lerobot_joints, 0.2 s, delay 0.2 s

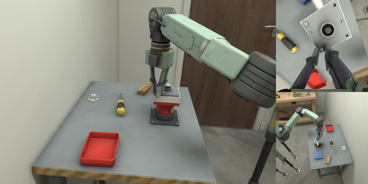R joints -43 105 73 108 70 101 61, 655 -104 139, 0 1 -100, -77 64 1, 15. Torso joints 584. Base. Camera 804 616 473, -10 -90 -43, -99 9 4
{"j1.pos": -43.3, "j2.pos": 105.5, "j3.pos": 73.2, "j4.pos": 108.3, "j5.pos": 69.7, "j6.pos": 100.8, "j7.pos": 60.9, "grip.pos": 13, "t1.pos": 583.8, "forward.pos": 0.0, "left.pos": 0.0, "turn_left.pos": 0.0}

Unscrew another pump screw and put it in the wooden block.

{"j1.pos": -42.1, "j2.pos": 104.6, "j3.pos": 72.7, "j4.pos": 107.8, "j5.pos": 70.8, "j6.pos": 101.7, "j7.pos": 116.0, "grip.pos": 13, "t1.pos": 583.8, "forward.pos": -0.1, "left.pos": 0.0, "turn_left.pos": 0.0}
